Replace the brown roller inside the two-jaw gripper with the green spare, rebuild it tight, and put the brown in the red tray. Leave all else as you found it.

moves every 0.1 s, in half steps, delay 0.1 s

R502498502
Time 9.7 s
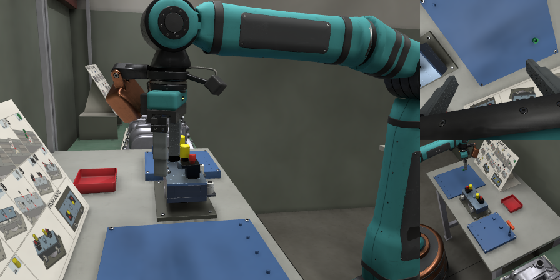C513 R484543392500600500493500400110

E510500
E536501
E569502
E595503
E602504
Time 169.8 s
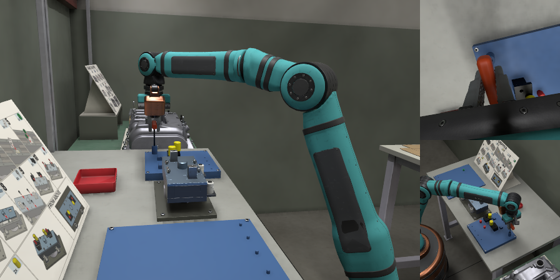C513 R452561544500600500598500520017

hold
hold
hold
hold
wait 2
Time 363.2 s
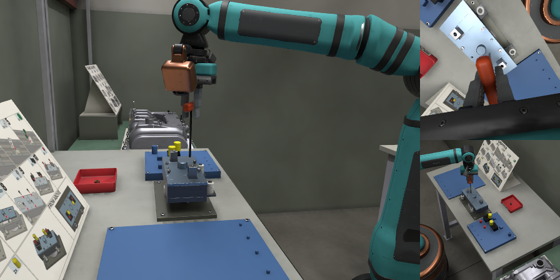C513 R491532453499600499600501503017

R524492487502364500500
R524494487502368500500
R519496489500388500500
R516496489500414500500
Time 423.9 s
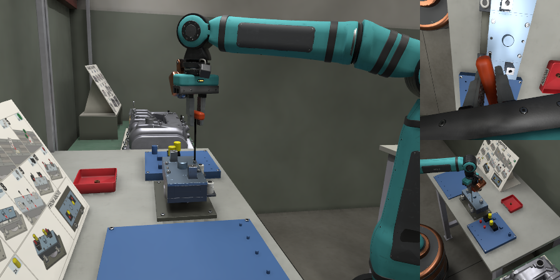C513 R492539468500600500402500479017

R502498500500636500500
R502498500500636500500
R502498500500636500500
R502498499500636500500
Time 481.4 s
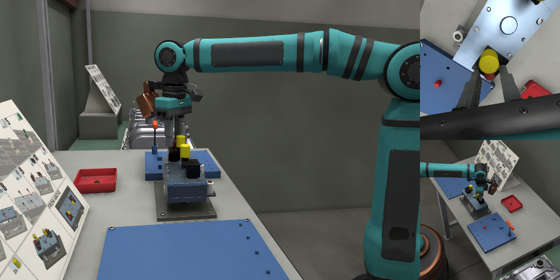C513 R477550474500600500452500412029

R507434521
R511464544
R515498565
R518534586
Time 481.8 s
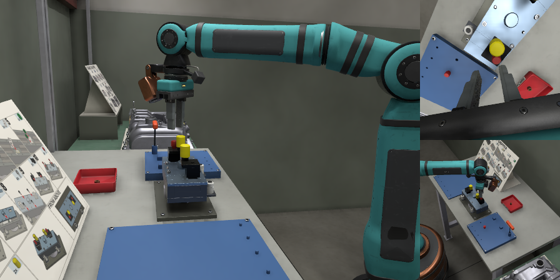C513 R479544480500600500452500412029

R520556599
R524570606
R524576606
R524576606
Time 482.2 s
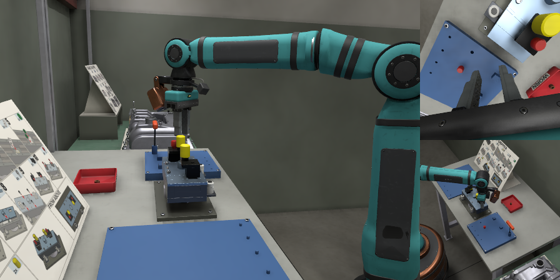C513 R482555498500600499452499412029

R522574602
R519564585
R515548565
R510526535
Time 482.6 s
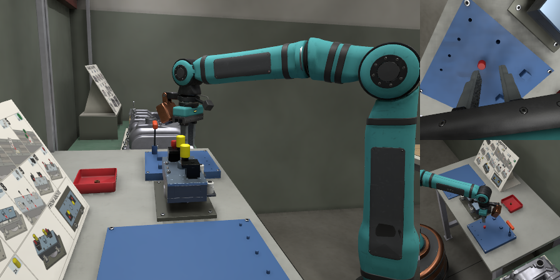C513 R485567514500600499452499412029

hold
hold
hold
hold
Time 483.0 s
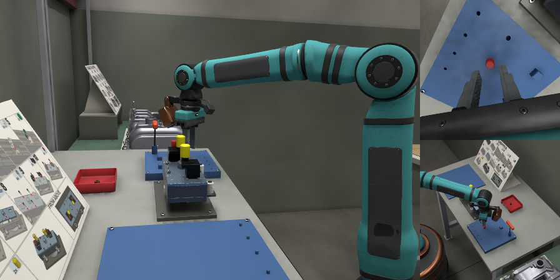C513 R485569516500600500452500412029

hold
R502512499
R502528499
R502546499
R502550499
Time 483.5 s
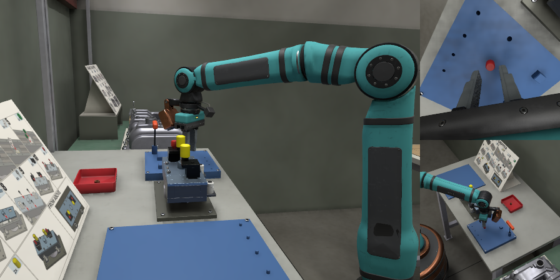C513 R485575516500600500452500412029

R504544498
R502530499
hold
R501504497
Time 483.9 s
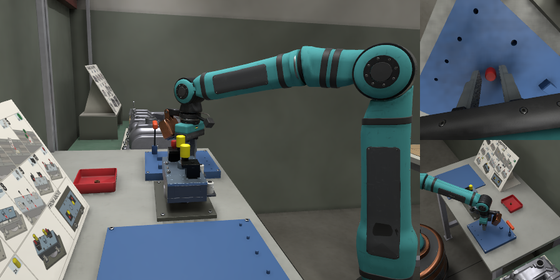C513 R486580516500600500452500412029

hold
R501496497500500500470
hold
hold
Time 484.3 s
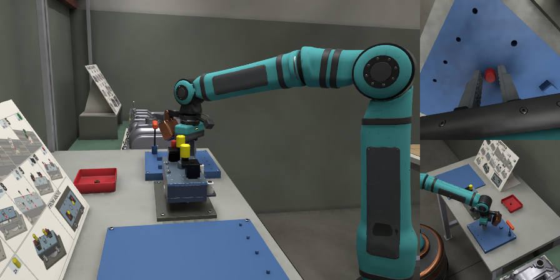C513 R485580516500600500452500412016

hold
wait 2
R502480499
R503458496
R504434486
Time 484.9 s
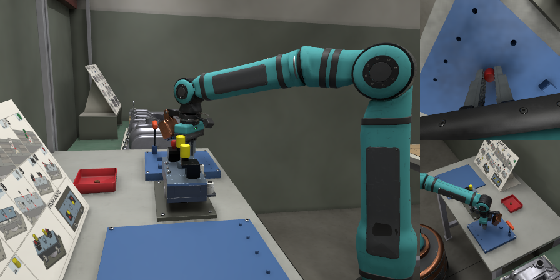C513 R485578516500600500452500412015

R505420472
R505412447
R507408425
R509408408
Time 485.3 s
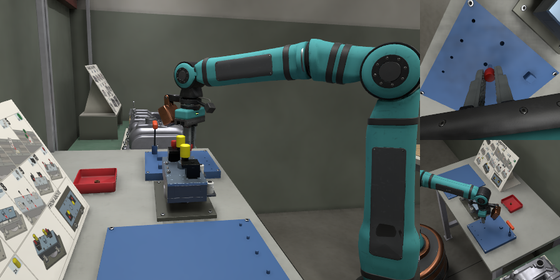C513 R486563509500600500452500412015

R511408403
R510412401
R511414398
R510420394
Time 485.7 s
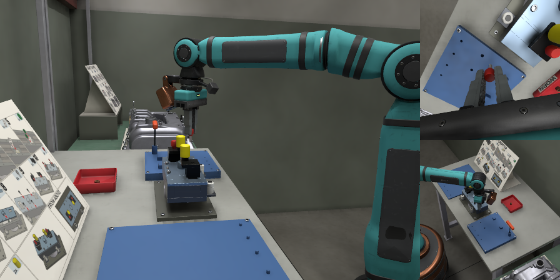C513 R488548492500600501452500412015

R510426390
R511440382
R512454377
R512470372
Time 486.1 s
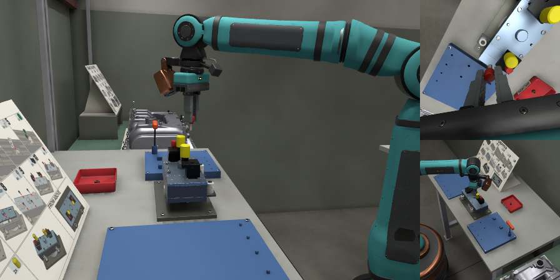C513 R489537472500600501452501412015

R512484372
R512500372
R512516380
R510534406
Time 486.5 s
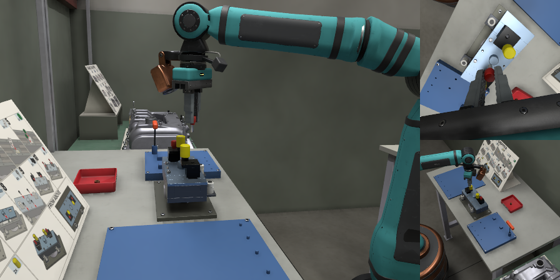C513 R491536447500600501452501412015

R507546437
R503558469
R502556487
R503540496
